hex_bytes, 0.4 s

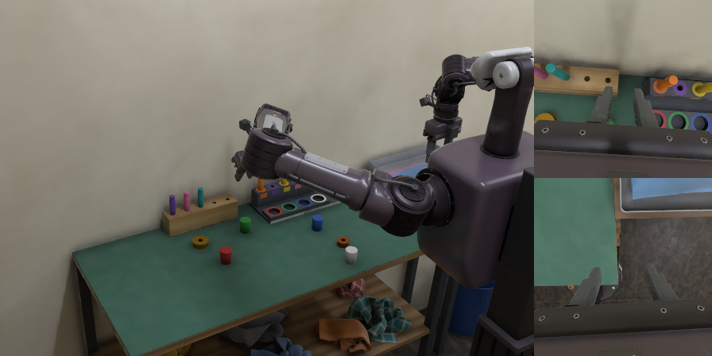R 536 846 1685, 0 100 0, 82 0 58, 60. L -34 888 1607, -29 82 49, 86 0 51, 28. Base. Camera 1038, 2 49 87, 100 -4 0

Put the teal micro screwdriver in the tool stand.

8008008008008008007568013EC8517FA8157FFBF3800800800
